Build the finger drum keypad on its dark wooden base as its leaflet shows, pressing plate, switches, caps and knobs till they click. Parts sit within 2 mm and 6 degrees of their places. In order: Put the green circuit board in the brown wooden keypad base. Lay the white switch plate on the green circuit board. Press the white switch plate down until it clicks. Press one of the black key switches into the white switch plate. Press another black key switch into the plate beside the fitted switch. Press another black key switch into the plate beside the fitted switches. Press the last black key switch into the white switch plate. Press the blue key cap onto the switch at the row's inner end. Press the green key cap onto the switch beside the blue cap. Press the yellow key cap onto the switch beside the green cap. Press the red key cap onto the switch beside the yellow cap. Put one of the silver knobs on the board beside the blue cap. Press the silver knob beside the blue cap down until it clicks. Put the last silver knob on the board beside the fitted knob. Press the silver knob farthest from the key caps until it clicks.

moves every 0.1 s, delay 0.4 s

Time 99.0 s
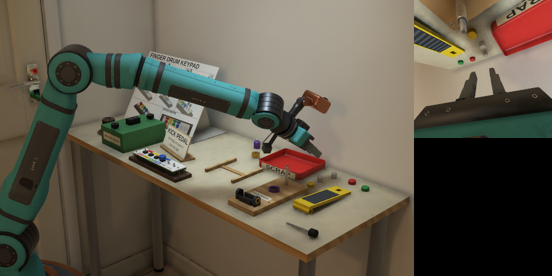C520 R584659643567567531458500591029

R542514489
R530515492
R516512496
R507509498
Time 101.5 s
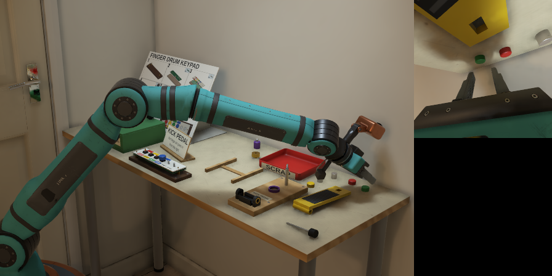C520 R619678634568567530460500592038

hold
hold
R499498500500500500462
hold
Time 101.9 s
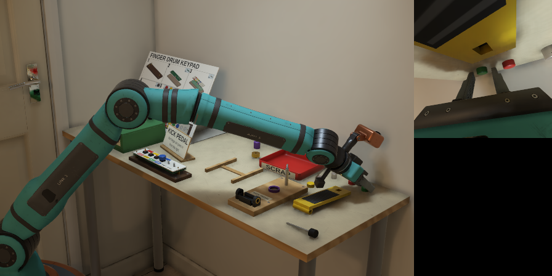C520 R619682634568567530460500592038

R499498500
hold
hold
hold
R498491500
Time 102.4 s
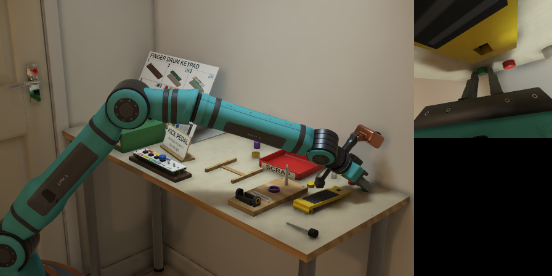C520 R619682634568567530460500592022

R497483500
R492471502
R484464504500501500500
R471459508500502500500
R459460511500503500500
R448464514500504500500
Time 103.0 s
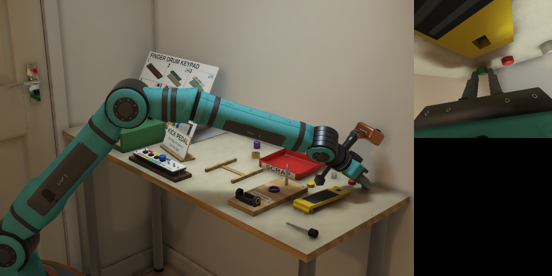C520 R618678634568567530460500592022

R442471515500505500500
R439478516500505500500
R438483516500505500500
R437487517500505500500
